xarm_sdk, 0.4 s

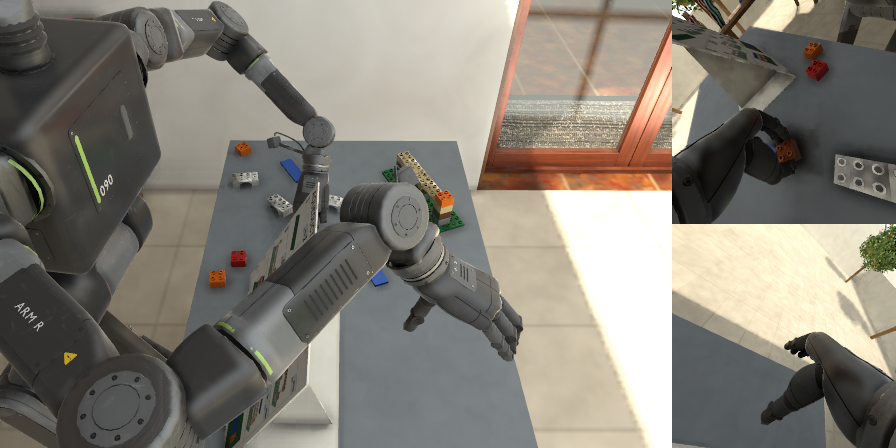R 567 -146 1095, 0 0 -100, 100 0 0, 96, tips 15 -12 123, 21 106 124, 4 106 125, -13 107 122, -28 104 102. L 268 335 778, 0 0 -100, 3 100 0, 26, tips 15 -25 124, 24 -65 126, 6 -66 125, -10 -40 63, -21 -39 56. Base. Camera 478 -599 1688, -11 72 -69, 99 15 0
right.set_servo_cartesian([567.3, -145.8, 1094.8, 180.0, 0.2, 90.1])
right.set_gripper_position(850)
right.move_thumb(14.9, -12.1, 123.1)
right.move_index(21.1, 105.7, 124.2)
right.move_middle(4.0, 106.3, 125.3)
right.move_ring(-12.5, 106.7, 121.6)
right.move_little(-28.2, 104.4, 102.2)
left.set_servo_cartesian([267.9, 335.4, 777.7, 179.7, 0.0, 178.3])
left.set_gripper_position(228)
left.move_thumb(14.9, -25.2, 124.1)
left.move_index(23.7, -65.5, 125.6)
left.move_middle(6.3, -66.4, 124.9)
left.move_ring(-9.9, -40.0, 63.0)
left.move_little(-21.0, -39.4, 56.5)
base.move(0.0, 0.0, 0.0)

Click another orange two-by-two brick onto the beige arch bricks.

right.set_servo_cartesian([567.3, -145.8, 1094.8, 180.0, 0.1, 90.1])
right.move_thumb(14.9, -12.0, 123.1)
left.set_servo_cartesian([267.9, 335.2, 784.8, 180.0, 0.2, 178.3])
left.set_gripper_position(94)
left.move_thumb(17.9, -56.1, 113.1)
left.move_index(21.5, -47.6, 119.6)
left.move_middle(5.9, -51.4, 118.9)
left.move_ring(-9.9, -39.9, 59.5)
left.move_little(-20.8, -39.4, 53.7)
base.move(-0.2, -0.1, 0.0)
